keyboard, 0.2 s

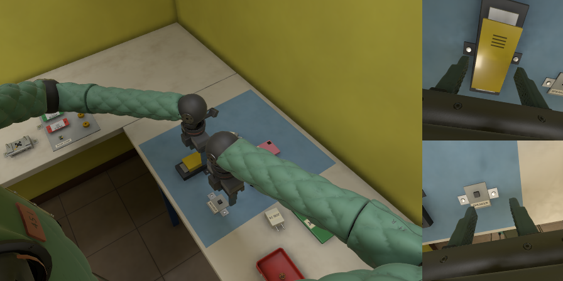R -9 820 489, 0 100 0, 54 -1 -84, 50. L -99 862 677, -1 100 -1, 53 0 -85, 70. Camera 922, -5 76 65, 100 6 0

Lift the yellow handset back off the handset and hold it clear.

L> d1 f15
